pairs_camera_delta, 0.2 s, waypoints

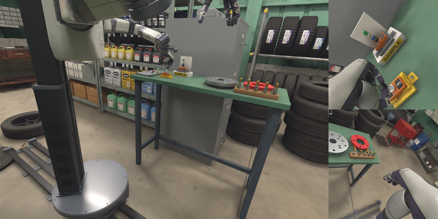R 186 -319 598, -5 93 38, 97 -4 23, 96, tips 15 -12 123, 21 106 124, 4 106 125, -13 107 122, -28 104 102. L 18 -306 1245, -24 83 50, -61 26 -74, 5, tips 18 -32 107, 18 -59 108, 7 -44 67, -10 -41 60, -22 -41 54. Base. Camera 1129, 5 -93 -38

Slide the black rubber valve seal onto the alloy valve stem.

R: position x=+0 y=+0 z=+0 | L: position x=-1 y=+5 z=+2 rotation rx=+0.3 ry=+0.1 rz=-0.1 grip=-4 thumb thumb_x=+0 thumb_y=-2 thumb_z=-1 index index_x=+1 index_y=+3 index_z=-2 middle middle_x=+0 middle_y=+0 middle_z=+0 ring ring_x=+0 ring_y=+0 ring_z=+0 little little_x=+0 little_y=+0 little_z=+0 | base forward=+0 left=+0 turn_left=+0.1
